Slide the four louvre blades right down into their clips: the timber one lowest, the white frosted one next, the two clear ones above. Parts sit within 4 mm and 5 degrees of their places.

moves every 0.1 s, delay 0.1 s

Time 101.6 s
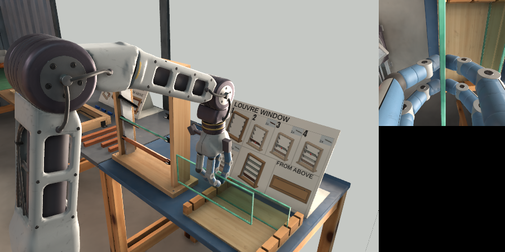C524 R511616430508599507570490571000t519494646i518509646m482508646r482493646e439528360

R449474513510500491500
R450475516511500490500
R451475520512500489500
R452474523513500488500
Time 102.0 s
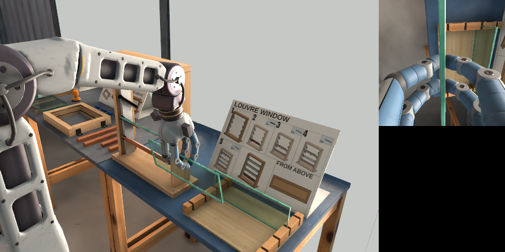C524 R490606436522595520567470568000t519494646i518509646m482508646r482493646e426529343

R454475527513500488500
R456476530513500488500
R458476534513499488500
R460476536513499488500
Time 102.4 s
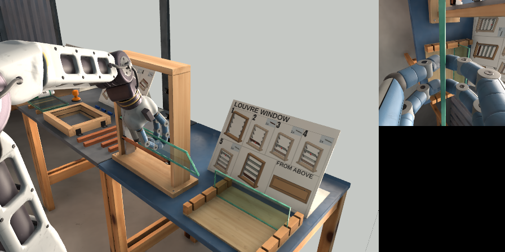C524 R470594450541583538559444559000t519494646i518509646m482508646r482493646e429530334

R463478539513499489500
R465479541512500490500
R466480542511500491500
R466479543509500492500
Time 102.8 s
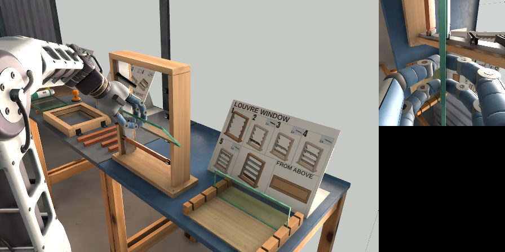C524 R457586465551571549550429550000t519494646i518509646m482508646r482493646e434529343

R467479543508499493500
R469480542506499495500
R475484539504500497500
R482490534503500498500
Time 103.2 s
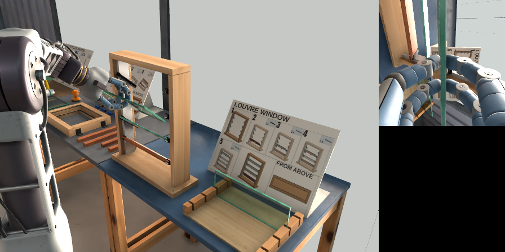C524 R443577485557561555543421543000t519494646i518509646m482508646r482493646e431528359

R493499526
R502506518
R507508511
R505505506
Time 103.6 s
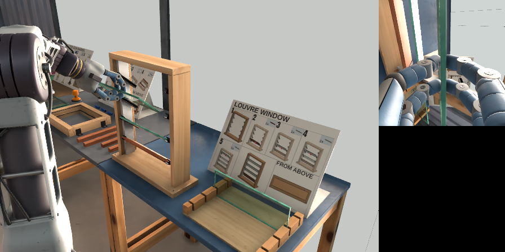C524 R442578493558560556542420542000t519494646i518509646m482508646r482493646e429529367

R503501502
hold
hold
hold
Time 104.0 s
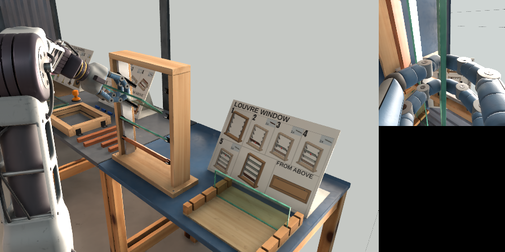C524 R444579494557559556542420542000t519494646i518509646m482508646r482493646e429529368

R502503502501499499500
R505507504501498499500
R507509505
R506507505
R505506505
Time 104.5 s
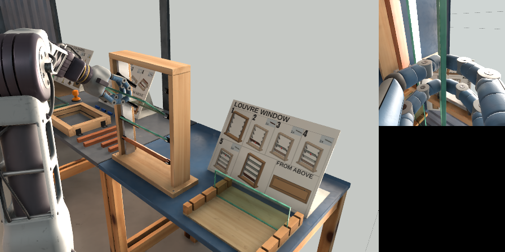C524 R446582496557559558541419542000t519494646i518509646m482508646r482493646e430529369

R505505505
R505504504501500500500
R504503504
R502502502
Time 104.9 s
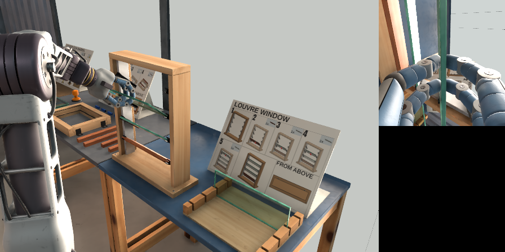C524 R448584498557559558541419542000t519494646i518509646m482508646r482493646e430530371

hold
hold
hold
R504504504
R509509508
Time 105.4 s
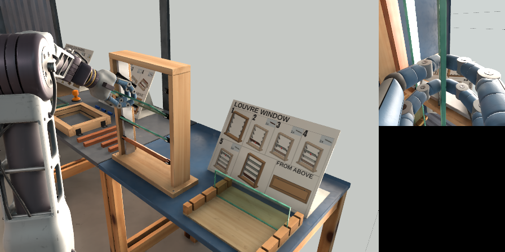C524 R448585498557558558541419542000t519494646i518509646m482508646r482493646e430530372

R513514512
R514515513
R514517515
R514517514
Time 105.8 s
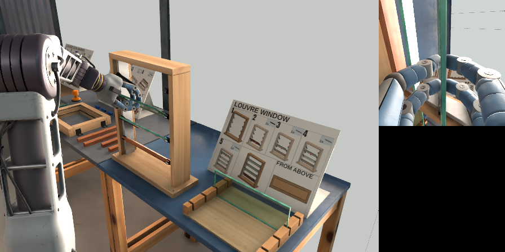C524 R454591504557558558541419542000t519494646i518509646m482508646r482493646e430531378

R513516513
R512514512
R509510509
R506507506
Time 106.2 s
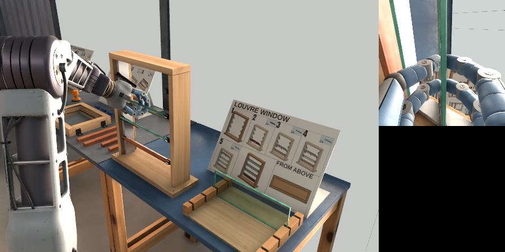C524 R459597509557558558541419542000t519494646i518509646m482508646r482493645e431532384

hold
R501502501
Rt500529482i500458469m500460472
hold
Rt500523487i500466478m500468480r500530480
Rt500508497i500487495m500488495r500512495
Rt500499500i500500501m500500501r500500501
R501501501i500501500m500501500r500499500
Rt500500499
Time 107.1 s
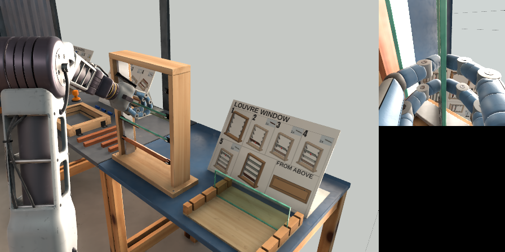C524 R460598510557558558541419541002t519492647i518510648m482510647r482492646e431532384

R500501500t500500499i500500499m500500499r500500499
R499500499t500498499i500502499m500502499r500498499
R495495495t500493500i500506499m500507500r500494500
R490490490t500489500i500510499m500511499r500490500
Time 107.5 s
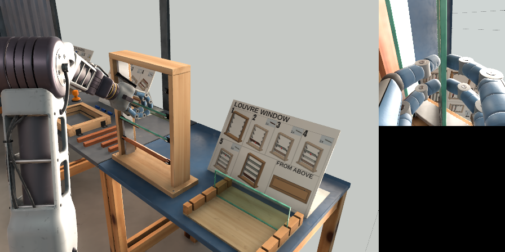C524 R459598509557558558541419541008t519489646i518513646m482513646r482489645e431532383

R484482481t500492500i500507500m500508500r500492501
R480478474m500503501
R483475464t500500501i500500501
R491479457
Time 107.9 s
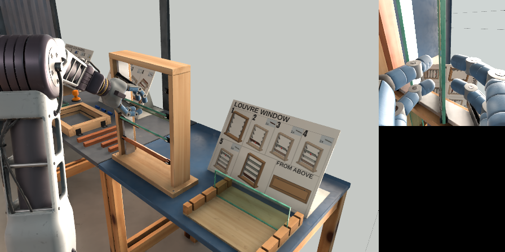C524 R452589499557558558541419541023t519481646i518520646m482520647r482481646e430530372

R507487453499500500500m500499500
R521498453498500501500
R533506456497501503500
R539510459496501504500
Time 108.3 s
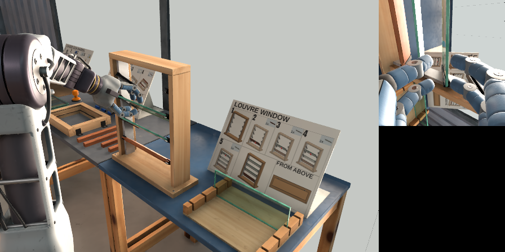C524 R459587479556560557542420543022t519481647i518519647m482519647r482481646e433528352

R541512461493500506500
R542512461492500508500
R543512463490501509500
R544512466489501510500
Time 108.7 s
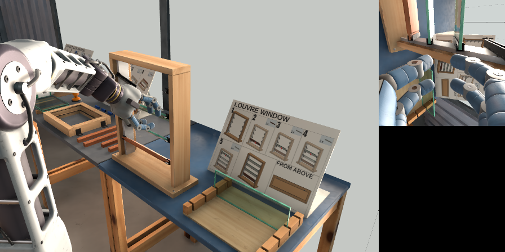C524 R474592465550569552548428549021t519481647i518519647m482519647r482481646e431529340

R545512470488501511500
R547513474487501512500
R551514478487501512500
R553515482486500513500
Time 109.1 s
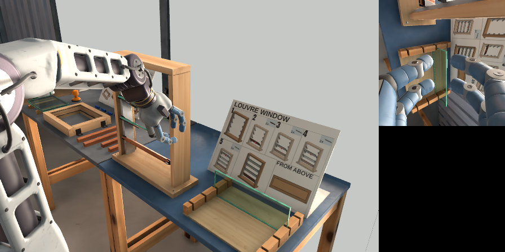C524 R492598453538584538559446560021t519481647i518519647m482519647r482481646e429528347

R555515486486500513500
R556515491486500513500
R557515495487501512500
R558516500487501511500
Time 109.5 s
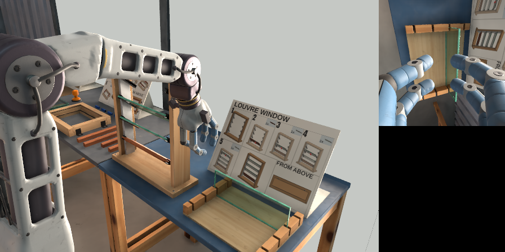C524 R518605446518596519568474568021t519481647i518519647m482519647r482481646e444529366

R558516504488500510500
R556518506490500509500
R551525506492500507500
R544534505493500506500
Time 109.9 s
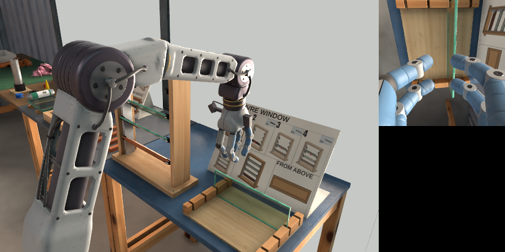C524 R540613448504600505570494571021t519481647i518519647m482519647r482481646e467538383

R530541504495500504500
R517543502497500502500
R506532501
R502519500
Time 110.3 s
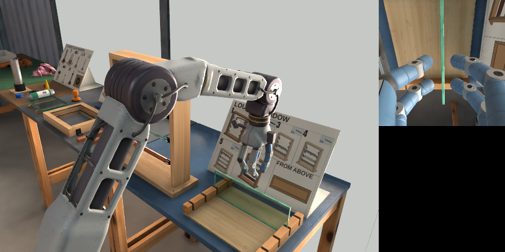C524 R549628449500600499570501571021t519481647i518519647m482519647r482481646e478546391

R499507500
R500503500
hold
hold
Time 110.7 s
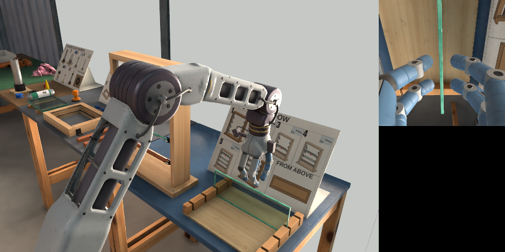C524 R549631449500600500570500571021t519481647i518519647m482519647r482481646e478546391

R500507499
R499516499
R499526499
R499529499
R500526499
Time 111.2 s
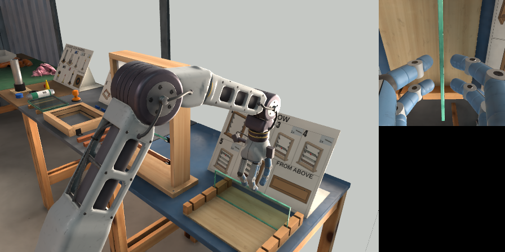C524 R549638448500600500570500571021t519481647i518519647m482519647r482481646e480547392

R500518500
R500510500
hold
hold
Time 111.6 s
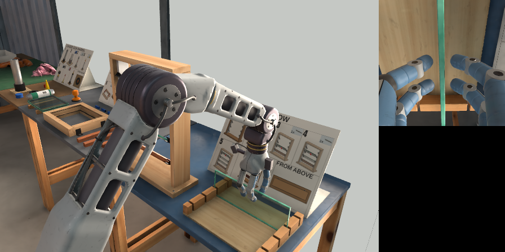C524 R549645448500600500570500571021t519481647i518519647m482519647r482481646e481548393

R500500500t500503500i500497500m500498500r500501501
R500501500t500506500i500494500m500494500r500504501
Rt500506500r500505500
Rt500506500i500494500m500494500r500506500
Rt500506500i500494500m500494500r500506500
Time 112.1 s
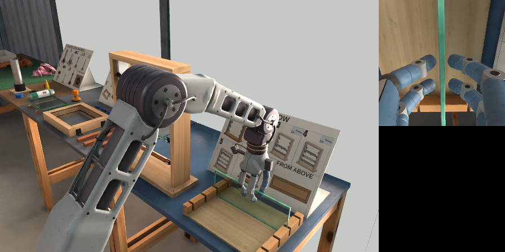C524 R549645448500600500570500571009t519488647i518513647m482514647r482485647e481548393

Rt500506500i500494500m500494500r500506500
Rt500506499i500494499m500494499r500506499
Rt500501499i500499499m500499499r500506499
Rt500508497i500490496m500491496r500508497
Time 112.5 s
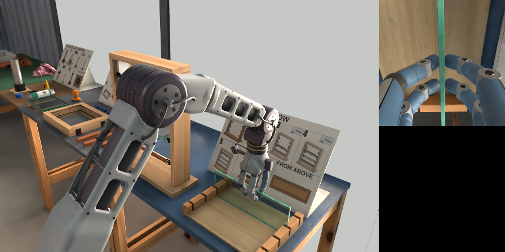C524 R549645448500600500570500571003t519492647i518510647m482510647r482491647e481548393

Rt500519490i500473485m500474486r500524487
Rt500529483i500460473m500461474r500536475
R500498500t500531479i500457468m500458469r500539470
R500491500m500459470r500539471
R500481500
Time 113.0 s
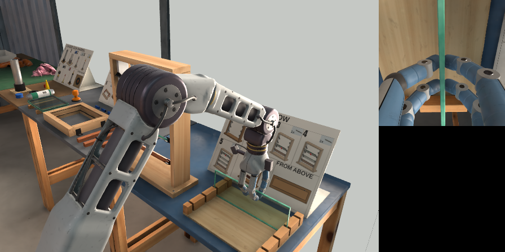C524 R549643448500600500570500571000t519493647i518508647m482508646r482493646e481548393

R500468500
R498458500t500530480
R490451497501500499500
R480449493502500498500
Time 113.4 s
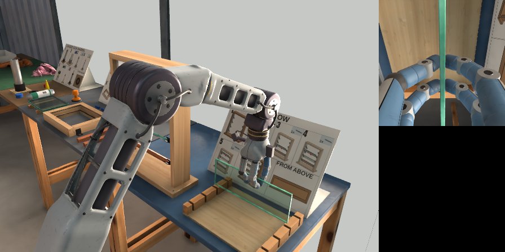C524 R547629448501600500570499571000t519494646i518509647m482508646r482493646e476544389

R468454488503500497500
R459462486504500497500
R454466485506500495500
R453467485507500494500
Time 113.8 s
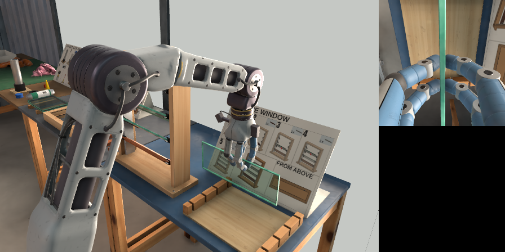C524 R532613443507600506570491571000t519494646i518509647m482508646r482493646e458534377

R451467487508500493500
R451468490508500492500
R451467495509500491500
R451467500510500491500
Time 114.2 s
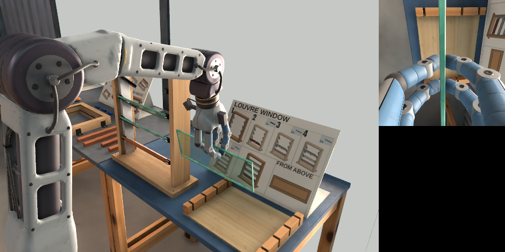C524 R512600439519597518568474569000t519494646i518509647m482508646r482493646e437528358

R451467506510500491500
R452468511511500490500
R453470517511500490500
R454470520511500490500
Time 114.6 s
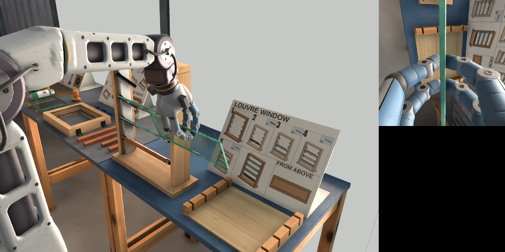C524 R490585445534588533562452562000t519494646i518509647m482508646r482493646e426529341

R455472525511500490500
R457472529511499490500
R459474533511499491500
R460475535510500491500
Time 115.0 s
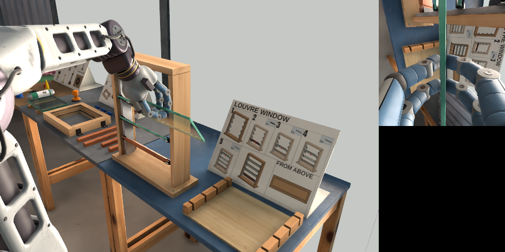C524 R475575456545578544555437555000t519494646i518509647m482508646r482493646e429530335

R460476535510500492500
R461476536509499492500
R461475535508499493500
R461476536507500494500
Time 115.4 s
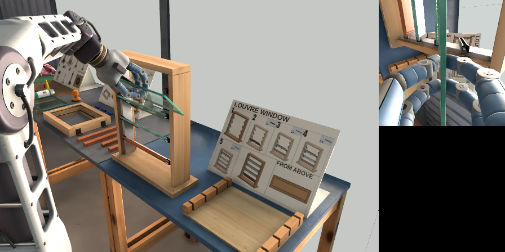C524 R459565471554566552547425547000t519494646i518509647m482508646r482493646e434529344

R461475535506500495500
R463476536505500496500
R469481533
R478488529502499499500
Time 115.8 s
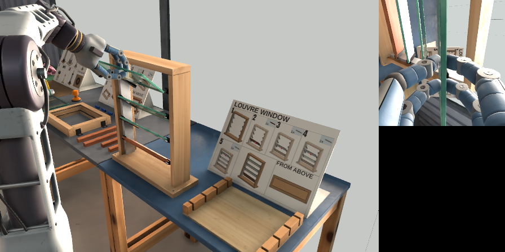C524 R444555485557560556543420542000t519494646i518509647m482508646r482493646e431528359

R492498523501499499500
R502505518
R506507511
R504505505
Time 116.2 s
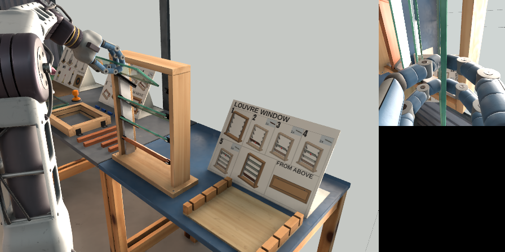C524 R443557493557560556542420542000t519494646i518509647m482508646r482493646e430529367

R502502502
R501500501
hold
hold
R503503501501500499500
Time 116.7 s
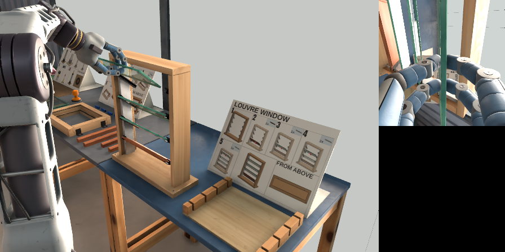C524 R444557494557560556542420542000t519494646i518509647m482508646r482493646e430529367

R506507503501499499500
R507508505501499499500
R506507505
R505506505
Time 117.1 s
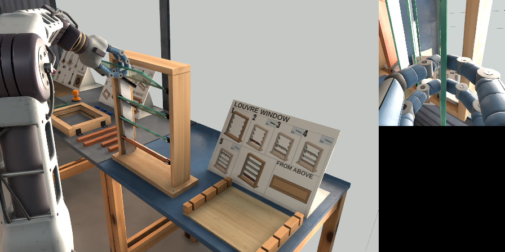C524 R446560496557558557541419542000t519494646i518509647m482508646r482493646e430529368

R505505505
R505505504
R504504504
R502502502
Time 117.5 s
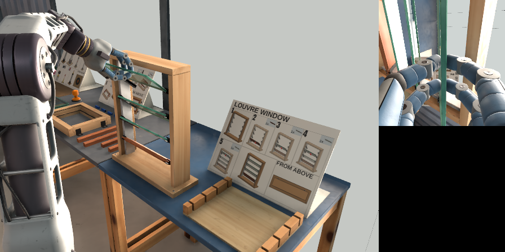C524 R448563497557558557541419542000t519494646i518509647m482508646r482493646e430529369

hold
hold
hold
R504503503
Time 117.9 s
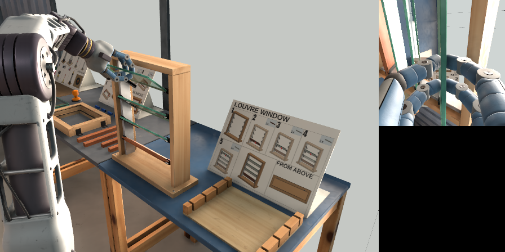C524 R448563498557558558541419542000t519494646i518509647m482508646r482493646e430529369

R507508507
R510512510502500498500r500538472
R510512510504500496500
R510513510506500495500
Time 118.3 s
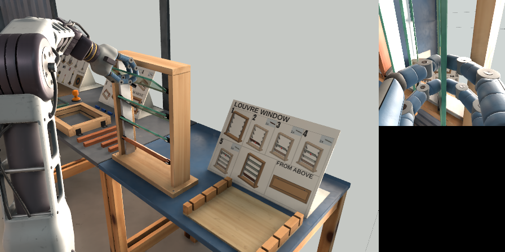C524 R452567502559555559538417540000t519494646i518509647m482508646r482493646e430530372

R510513510507500494500
R510513510507500493500
R510513510507500493500
R510513509507500494500t499529481i500457467r500537473
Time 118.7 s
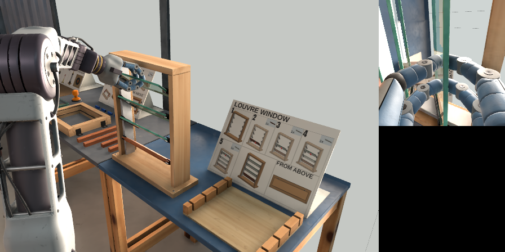C524 R457573507564543564530410531000t519494646i518509647m482509647r482494645e430530374

R509513509506500494500
R508510508504500496500
R506507506t500528482m500458469r500536475
hold
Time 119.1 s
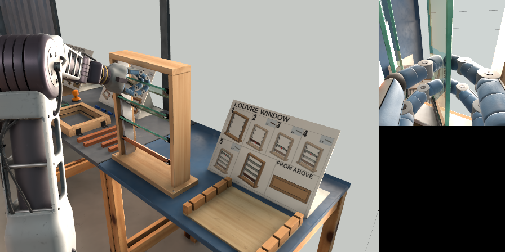C524 R460577509566538565526407527000t518495646i518510647m482509647r482494645e430531377

R501501501
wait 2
Rt500515492i500475486m500476487r500520490
R501501500t500499500i500499500m500499500r500501500
Ri500501500m500501500r500499500
R500500500
Rt500500499i500500499m500500499
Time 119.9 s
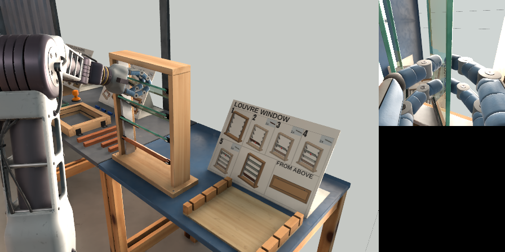C524 R460577509566537565526407527004t519492646i518512648m482512648r482492645e430531377

R499499499t500499500r500499500
R495497495t500495500i500504499m500504499r500495500
R490494490t500490501i500507499m500507499r500489501
R485491485t500487500i500511498m500511499r500487501
R482490482t500488500i500513498m500513499r500487501
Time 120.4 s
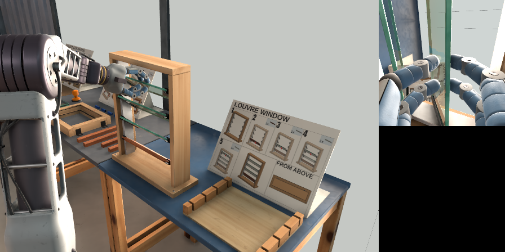C524 R457575507566537566526407527016t519485646i518518647m482517647r482485646e430530374

R477487476t500489500i500512499m500512499r500488500
R472484472t500491500i500509500m500509500r500489500
R470482470i500504501m500504500r500494500
R472484472t500497500
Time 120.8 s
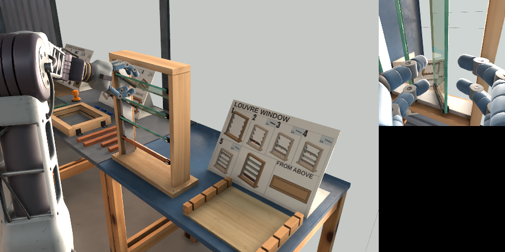C524 R445568495566537566526407527044t519471646i518531646m482530646r482470646e430529364

R478487478499500500500r500499500
R485492485
R493496493
hold
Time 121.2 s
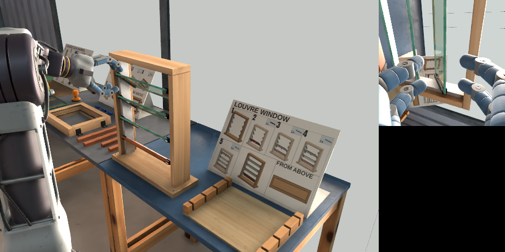C524 R439565488566537566526407527045t519470646i518531647m482530646r482470646e431528359

hold
hold
hold
hold
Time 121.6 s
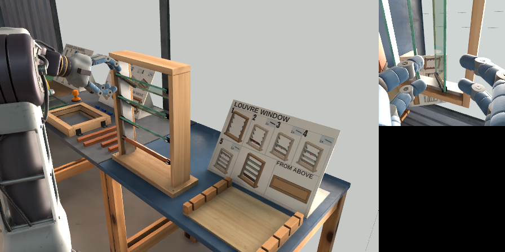C524 R439565488566538565526407527045t519470646i518531647m482530646r482470646e431528359

hold
hold
hold
hold
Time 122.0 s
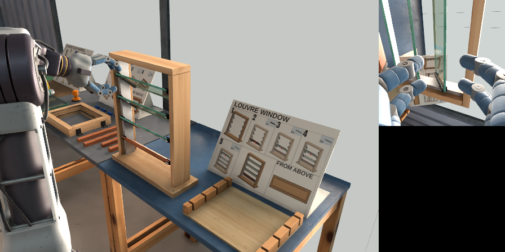C524 R439565488566538565526407527045t519470646i518531647m482530646r482470646e431528359

done
